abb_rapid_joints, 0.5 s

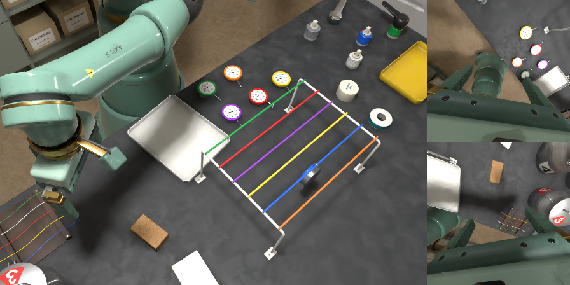R joints 43 7 98 108 90 129 20, 135 -580 1007, 0 0 -100, 0 -100 0, 110. L joints 66 8 -91 95 98 -106 122, 348 -27 1033, 0 0 -100, 0 -100 0, 110. Torso joints 521. Camera 368 -803 1569, -6 51 -86, 98 18 4
T_ROB_R: MoveAbsJ [43.2,7.2,98.4,108.0,89.7,129.3,20.0], vmax, fine, tool0;
T_ROB_R: g_MoveTo 110.0;
T_ROB_L: MoveAbsJ [65.5,8.4,-91.2,95.4,97.7,-106.3,121.6], vmax, fine, tool0;
T_ROB_L: g_MoveTo 110.0;
Set_torso [521.3];

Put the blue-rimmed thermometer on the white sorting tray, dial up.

T_ROB_R: MoveAbsJ [46.6,8.0,99.8,109.1,87.8,127.6,18.2], vmax, fine, tool0;
T_ROB_L: MoveAbsJ [72.0,8.1,-96.6,96.4,100.8,-100.6,122.1], vmax, fine, tool0;
Set_torso [498.8];
